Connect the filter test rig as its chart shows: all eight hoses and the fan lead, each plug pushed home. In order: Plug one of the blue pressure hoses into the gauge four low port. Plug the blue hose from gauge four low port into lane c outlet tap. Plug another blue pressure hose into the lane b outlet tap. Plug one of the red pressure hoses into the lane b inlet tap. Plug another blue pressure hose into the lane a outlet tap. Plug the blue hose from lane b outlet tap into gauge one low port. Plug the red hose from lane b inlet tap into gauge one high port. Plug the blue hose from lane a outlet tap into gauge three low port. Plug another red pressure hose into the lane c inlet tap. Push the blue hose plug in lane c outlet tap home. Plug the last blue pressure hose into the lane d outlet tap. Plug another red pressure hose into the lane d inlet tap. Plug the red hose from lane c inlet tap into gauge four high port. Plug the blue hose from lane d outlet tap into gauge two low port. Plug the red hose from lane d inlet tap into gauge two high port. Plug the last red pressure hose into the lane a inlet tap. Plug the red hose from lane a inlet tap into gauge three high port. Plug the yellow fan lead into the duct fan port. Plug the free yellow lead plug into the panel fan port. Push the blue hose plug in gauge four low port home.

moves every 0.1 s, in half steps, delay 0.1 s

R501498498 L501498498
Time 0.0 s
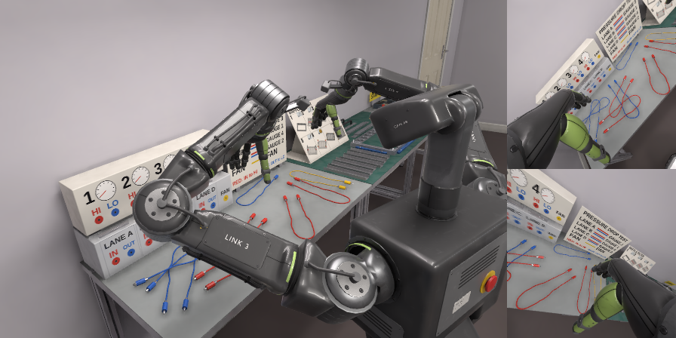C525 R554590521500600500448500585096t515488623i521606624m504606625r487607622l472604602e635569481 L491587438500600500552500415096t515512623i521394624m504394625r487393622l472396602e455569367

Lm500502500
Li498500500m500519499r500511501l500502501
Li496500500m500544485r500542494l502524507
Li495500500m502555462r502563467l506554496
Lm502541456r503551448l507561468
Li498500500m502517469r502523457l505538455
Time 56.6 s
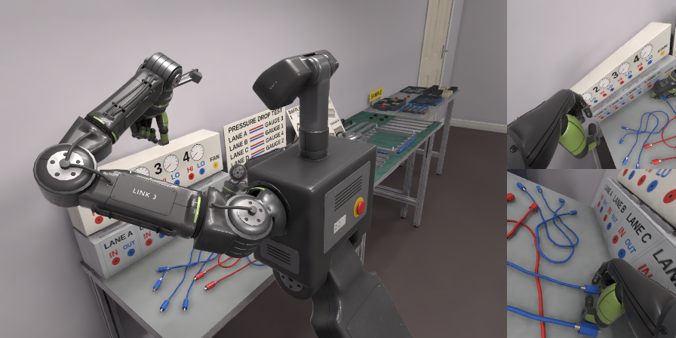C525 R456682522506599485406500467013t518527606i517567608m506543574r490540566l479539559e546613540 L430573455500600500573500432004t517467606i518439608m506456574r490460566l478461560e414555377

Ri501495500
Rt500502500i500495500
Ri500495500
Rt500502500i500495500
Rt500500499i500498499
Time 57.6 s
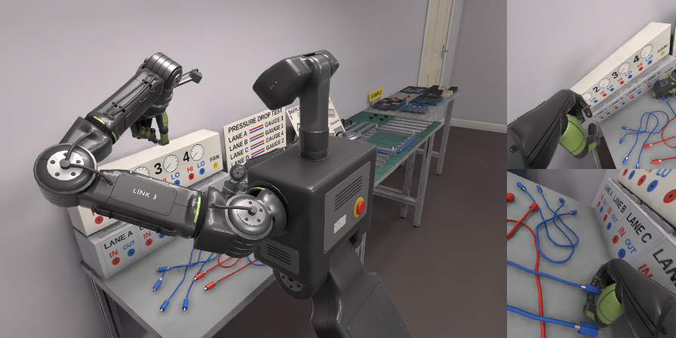C525 R456682522506599485406500467002t518534605i518558607m506543571r490540563l479539557e546613540 L430573455500600500573500432004t517467606i518439608m506456574r490460566l478461560e414555377

Rt501511495m500500497l500500498
Ri501488494m500500497r500500497l500500498
hold
Rm500500497r500501497l500501498
hold
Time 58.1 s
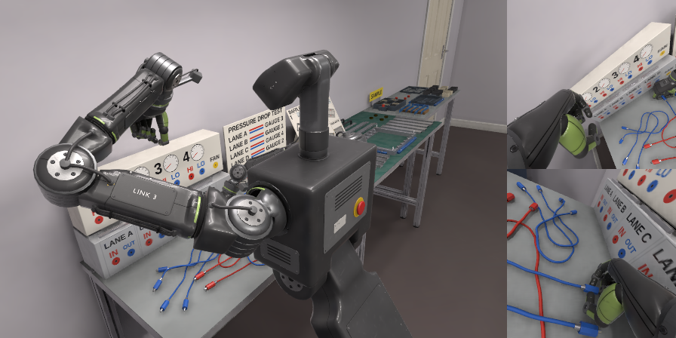C525 R456682522506599485406500467002t518534606i520558608m506543566r490540559l479540553e546613540 L430573455500600500573500432004t517467606i518439608m506456574r490460566l478461560e414555377

hold
R504486504500502500500i501488493m500501498r500501499l500501499
R508474509500506500500
R514472517500516500500
R519478523500524500500m500501499r499501499
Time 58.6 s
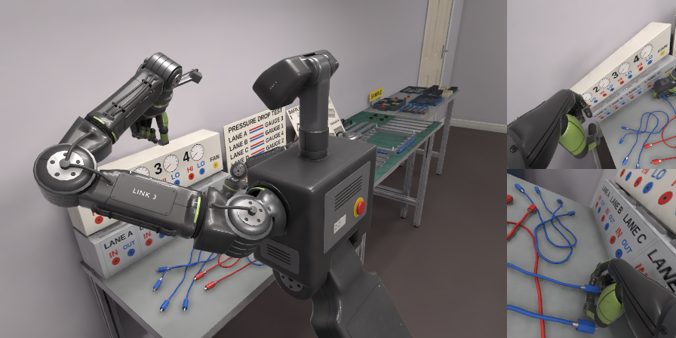C525 R457679524505599485405500470002t518534606i522558608m506544563r490542557l478542552e549610541 L430573455500600500573500432004t517467606i518439608m506456574r490460566l478461560e414555377

R522482526500528500500
R522488529500528500500
R523492530500528500500e530480505
R523494530500530500500
R523494530500530500500t503511495r500501499l500500499
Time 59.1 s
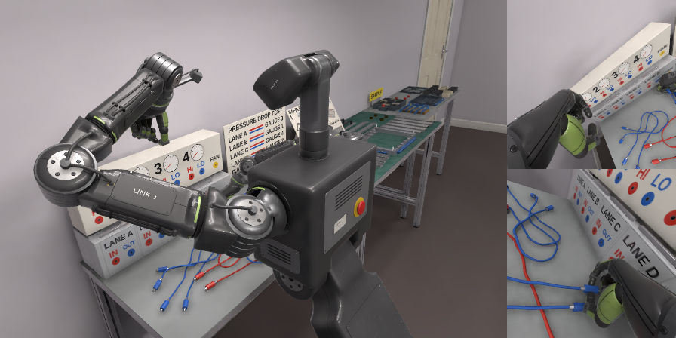C525 R462676532501599484400500496002t517534606i523558608m506545562r490542556l478542551e558605543 L430572455500600500573500432004t517467606i518439608m506456574r490460566l478461560e414555377

R523498530500528500500
R523498530500528500500
R523500530500528500500
R523504530501528499500
R522508529501528499500
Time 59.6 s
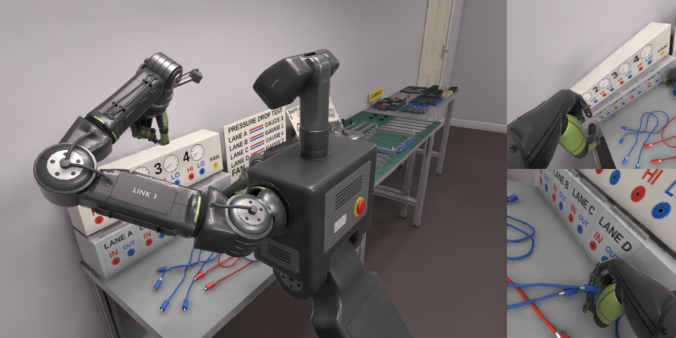C525 R468676541496599484403500524002t518534606i523558608m506545562r490543555l478542550e565604543 L430573455500600500573500432004t517467606i518439608m506456574r490460566l478461560e414555377

R521512525500526500500
R518516522500522500500
R511518514500514500500
R507518507
hold
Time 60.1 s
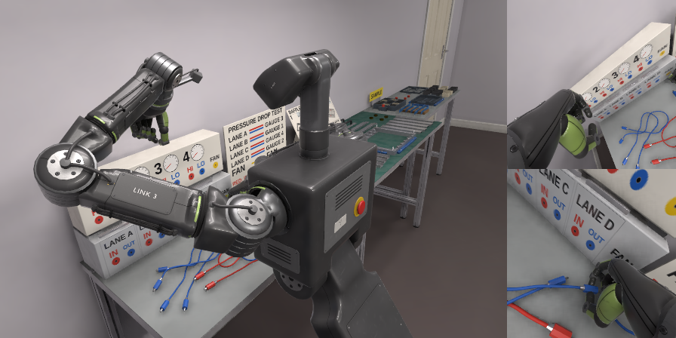C525 R472681547494599485409501542002t518534606i523558608m506545562r490543555l478542550e568606542 L430573455500600500573500432004t517467606i518439608m506456574r490460566l478461560e414555377

R501502499t502508496i498490494
Rt501503499i499496498
Rt500499500i501501500
Rt500497500i502503500
Rt499495500i501504500
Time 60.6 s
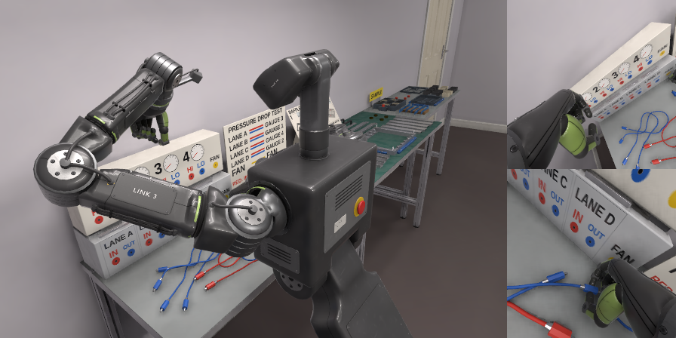C525 R472682547494599485409501542004t519533606i522560609m506545562r490543555l478542550e568607542 L430573455500600500573500432004t517467606i518439608m506456574r490460566l478461560e414555377

Rt499492500i499509499m500499505r500498504l501499504
Ri497507499m500498507l500499503
Rt499498500i496504500m500499508r500498507l501498506
R500496497m500500506r500500504l500499502
R500482497i498499500m500500505r500500502l500500502
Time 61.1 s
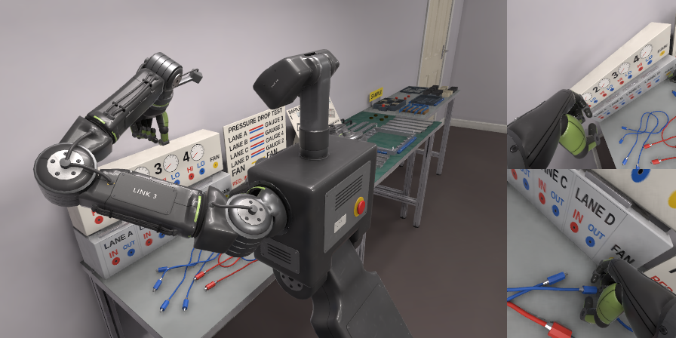C525 R472682547494599485409501542015t518525606i519568608m506544570r490541561l478540555e568607542 L430573455500600500573500432004t517467606i518439608m506456574r490460566l478461560e414555377

R503468500t500505500i499495500r500499504l501500504
R520470509i499495500r500499504l501499504
R532480514501500501500i500495500e527480499
R524490508t500502500
R510496502t500502500
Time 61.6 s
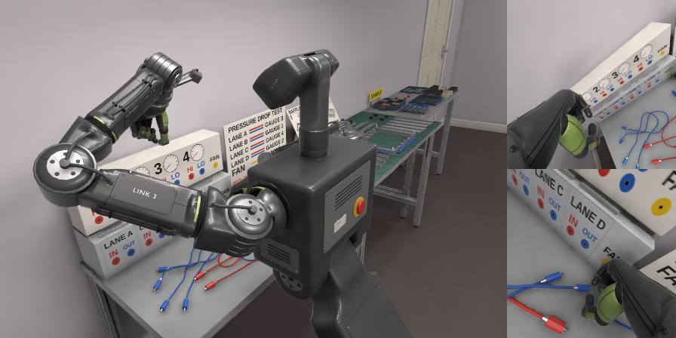C525 R476676549493599486409500542007t517530606i518562608m506543574r490540566l479539560e573603542 L430573455500600500573500432004t517467606i518439608m506456574r490460566l478461560e414555377

R501498499t500502500
Rt500501499i500496499r500500499l500500499
Rt500501500i500499500r500501500l500501500
Rr500501500
Rr500500501
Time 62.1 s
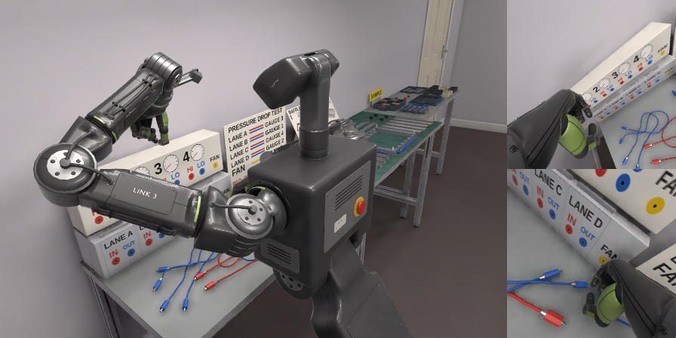C525 R477676549493599486409500542004t517533607i518561608m506543574r490541566l478540560e573603542 L430573455500600500573500432004t517467606i518439608m506456574r490460566l478461560e414555377

Ri500501500
R500496494l500499500
R499482479
R495466457r500500499
R486462427
R479466402
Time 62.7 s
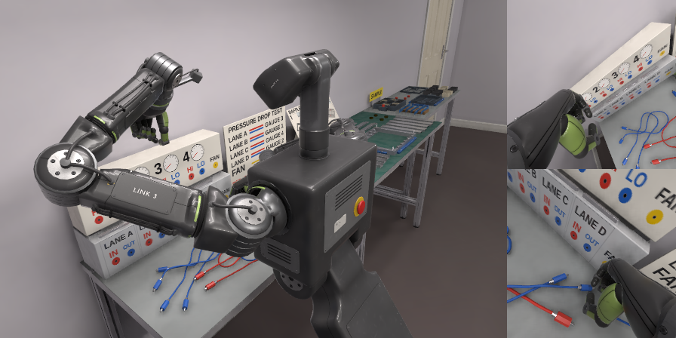C525 R475671541493599486409500542004t517533607i518561608m506543574r490540566l478539560e574602542 L430573455500600500573500432004t517467606i518439608m506456574r490460566l478461560e414555377

R470472390497506500500
R466478392496516501500
R460482394494522503500e431526502
R456486396493526504500e417530499
R452486397491528505500e403536490
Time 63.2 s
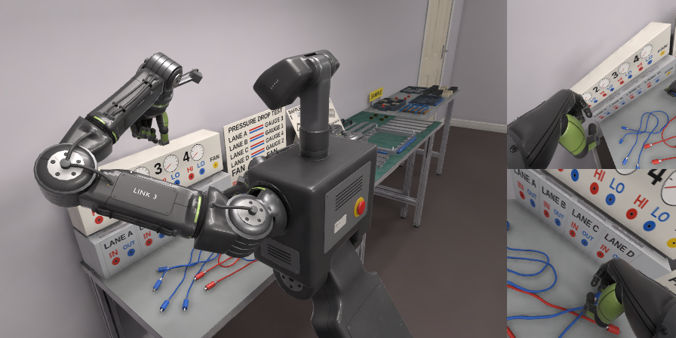C525 R465665512489598484416500555004t517533607i518561608m506543574r490540566l478539560e558608542 L430573455500600500573499432004t517467606i518439608m506456574r490460566l478461560e414555377

R449488400491530505500e394544479
R446492405491532505500e388548466
R443494408493534507500e382544454
R437498413493536507500e384544442
R434500416494536508500e389540429
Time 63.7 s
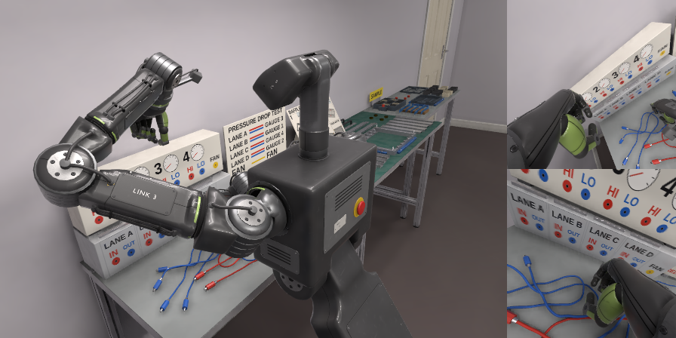C525 R449664486477596482437500578004t517533607i518561608m506543574r490540566l478539560e528621531 L430573455500600500573500432004t517467606i518439608m506456574r490460566l478461560e414555377

R433502420493536510500e396536419
R430506423494538511500e403532410
R425512430495540510500e414530400
R427518437497540511500e426526396
R432530449497538511500e442522401
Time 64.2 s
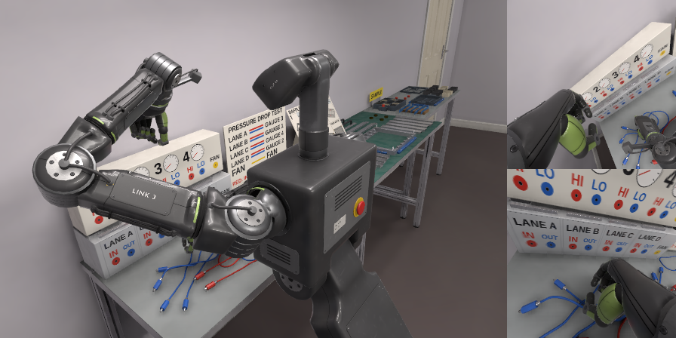C525 R428667466463592488469500595004t517533607i518561608m506543574r490540566l478539560e503629505 L430573455500600500573500432004t517467606i518439608m506456574r490460566l478461560e414555377

R443538460497534511500e457518411
R464538476498522510500
R483532491500510506500
R494518500500504503500
R500506500
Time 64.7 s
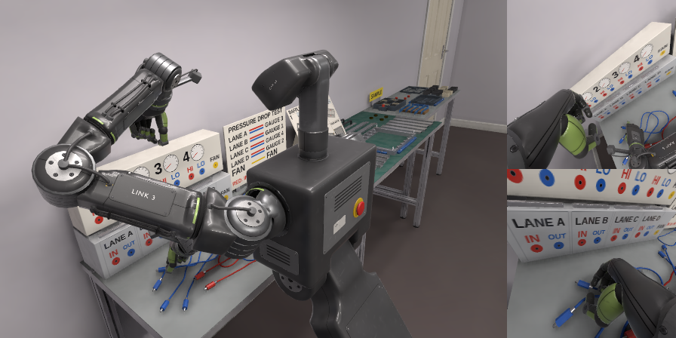C525 R419676461455589495488500599004t517533606i518561608m506543574r490540566l478539560e497633490 L430573455500600500573500432004t517467606i518439608m506456574r490460566l478461560e414555378

R503500500
hold
hold
hold
hold
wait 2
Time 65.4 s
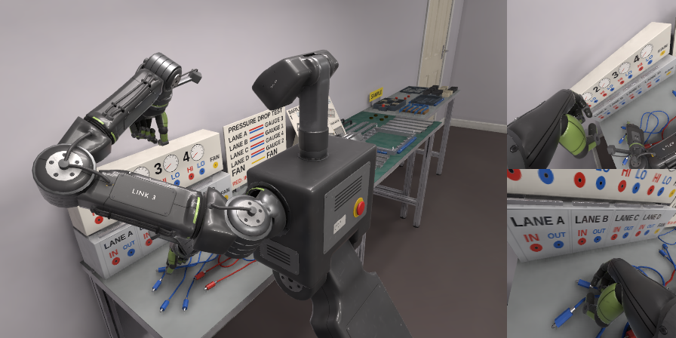C525 R419676461455589494487500599004t517533606i518561608m506543574r490540566l478539560e498633491 L430573455500600500573500432004t517467606i518439608m506456574r490460566l478461560e414555378

R504498502
hold
hold
hold
R503504506
R504510513500498500500
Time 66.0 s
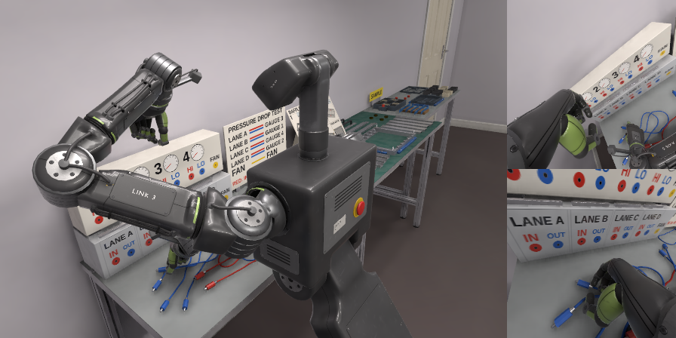C525 R419676461455589494487500599004t517533606i518561608m506543574r490540566l478539560e498633491 L430573455500600500573500432004t517467606i518439608m506456574r490460566l478461560e414555378

R504514516
R504514516500498500500
R502514514
R501516510
R501516507
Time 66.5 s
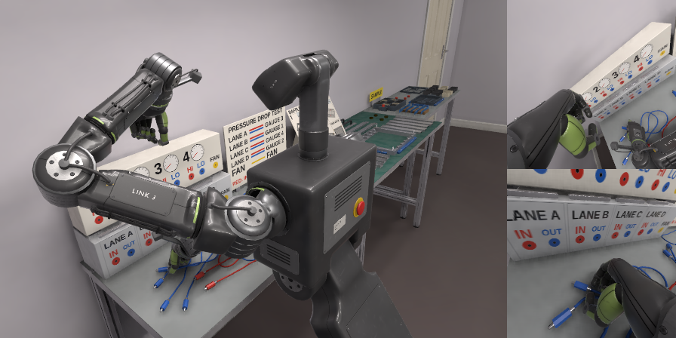C525 R419680465455589494486500599004t517533606i518561608m506543574r490540566l478539560e500635493 L430573455500600500573500432004t517467606i518439608m506456574r490460566l478461560e414555378

R500514506
R496510504500500500500
R490508504t500499501i500495500
R490508504
Ri501495500
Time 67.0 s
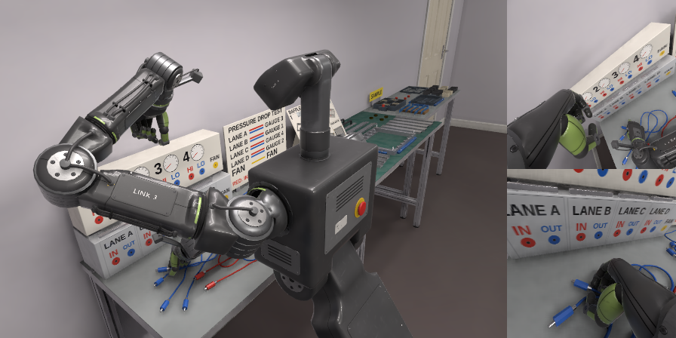C525 R418682465455589493485500599002t516534604i518559608m506543574r490540566l478539560e500635492 L431572454500600500573500432004t517467606i518439608m506456574r490460566l478461560e414555378

Ri501495500
R497506506i500495500
Ri500495499
Ri500495499
Rt501500502i500498499
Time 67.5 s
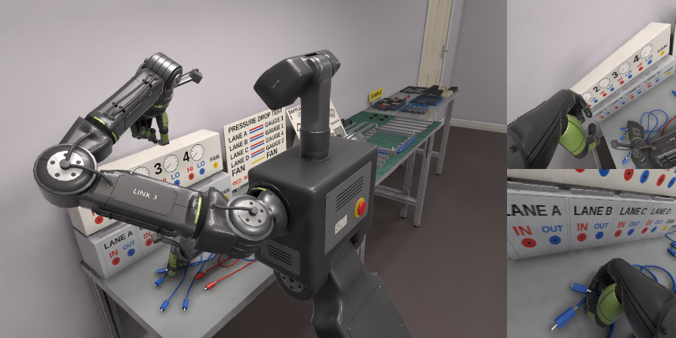C525 R418682465455589493485500599000t516534604i519552608m506543574r490540566l478539560e500635492 L430573454500600500573500432004t517467606i518439608m506456574r490460566l478461560e414555377

Rt502505500i501494496m500500498r500500498l501501498
Rt502510498i502490493m500500497r500500497
R497504506t503511497i503488492m500500497r500500497l501501497
R497494506m500500497r500500497
R497480506t503511496i503487491m500500497r500500497l501500498e493486507
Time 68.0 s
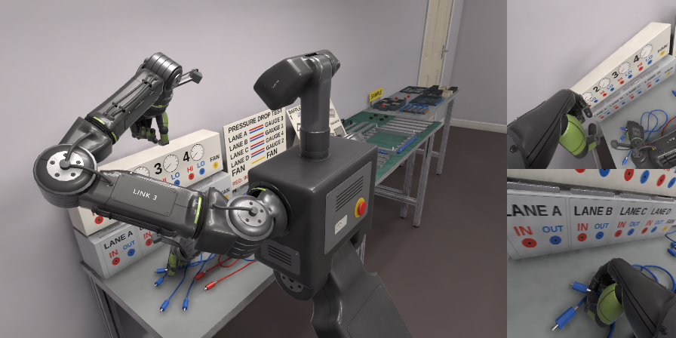C525 R417682465455589493485500599000t517536605i519552609m506543571r490540563l479540557e500635492 L430573454500600500573500432004t517467606i518439608m506456574r490460566l478461560e414555378

R500464503i503487491m500500497r500500497l500500498
R504456499t502512494m500500497r500500497l500500498
R506470497
R504486499i503487490m500500497r500501497l500501498
hold
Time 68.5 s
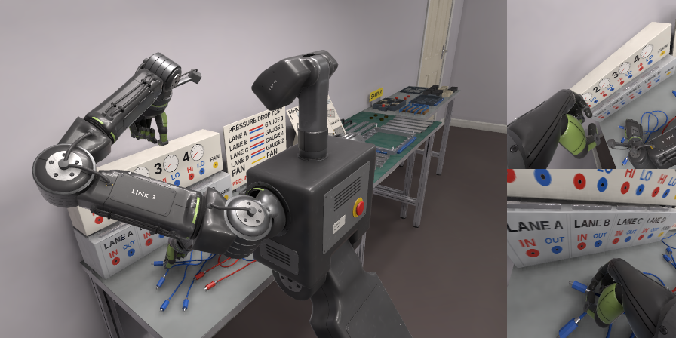C525 R417675465455589494486500599000t517535606i519551609m507544567r490540559l479540554e498632494 L430573455500600500573500432004t517467606i518439608m506456574r490460566l478461560e414555378

hold
R501514501m500501498r500501499l500501498
R503530500
R503536500
R501534499r499501499
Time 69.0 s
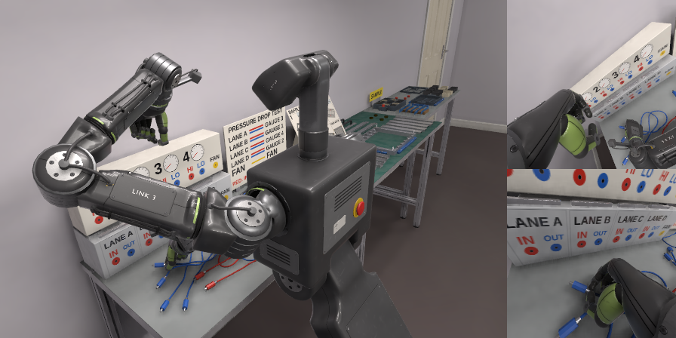C525 R417679465455589493486500599000t517535606i519551609m507545563r490542557l478542551e499634493 L430573455500600500573500432004t517467606i518439608m506456574r490460566l478461560e414555378

R503520500t501509495i502492493m500500502r500500501l500499501
R504506499t500503499i500502497m500497504r500499504l500499503
Rt500498501i499509500m500499509r500498508l501497506
Rt500496501i499510500m500500508l501498507
Ri499509501
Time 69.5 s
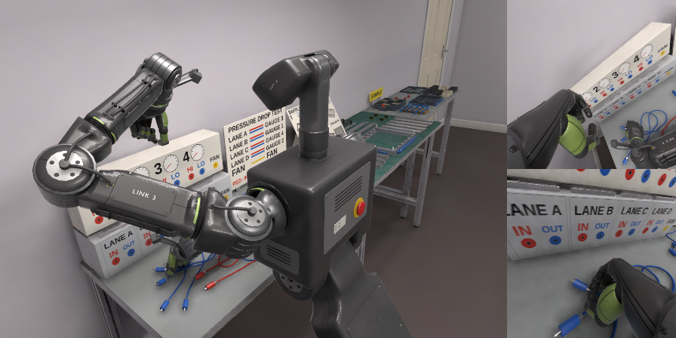C525 R417683465455589493486500599000t518536605i519556607m507543570r490540562l478539556e500635492 L430573455500600500573500432004t517467606i518439608m506456574r490460566l478461560e414555378

Rt500495502i499507501r500500502
Ri499505501m500500502r500500502
Rt499496502
Rt499496502i499502502
Rt500501500i500498500m500500499
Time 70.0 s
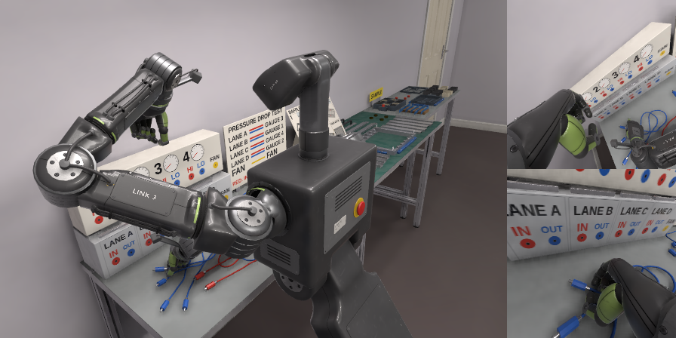C525 R417683466455589493486500599005t518534606i518563607m507543574r490540566l479539559e500635492 L430573455500600500573500432004t517467606i518439608m506456574r490460566l478461560e414555378

Rt500507497i501493498m500500497r500500498l500501498
Rt501512494i502489495r500500497l501500497
Rm500500497r500500497l501501497
Rt499495503i499504503m499500502r500500502l500500502
Rt499492503i499506503r500500502l500500502
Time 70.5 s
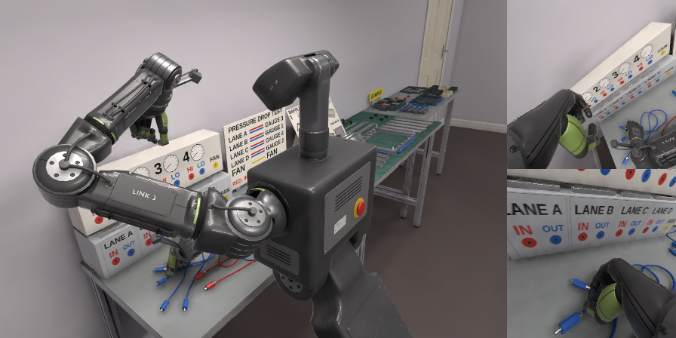C525 R417683465455589493485500599000t518539604i519556605m507543571r490540563l479540556e500635492 L430573454500600500573500432004t517467606i518439608m506456574r490460566l478461560e414555378

Rt499491504i499507504r500500502
Rt499492502i499504502m500500501r500500501l500500501
R503506497i499503502
R503508497t498495501
R501498499
